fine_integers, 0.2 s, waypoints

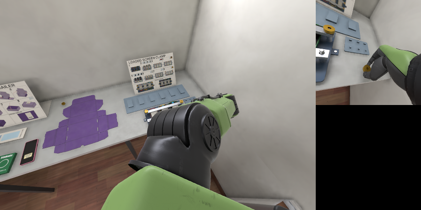R -40 -720 40, 0 0 -100, 19 -98 0, 11, tips 15 29 124, 15 66 125, 7 44 63, -10 43 56. Base. Head -68 53. Camera 78 -70 828, 23 -56 -79, -93 -37 0
-4017,-72022,3989,-31244,-2936,13,1079,1521,2896,12402,1533,6562,12542,671,4388,6346,-1016,4256,5598,0,0,0,-11908,9182

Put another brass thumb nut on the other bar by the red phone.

-4007,-71926,6810,-31371,-2945,-2,0,1563,3753,12148,1688,5541,12232,671,4488,6246,-1016,4356,5598,0,0,-3,-11882,9181
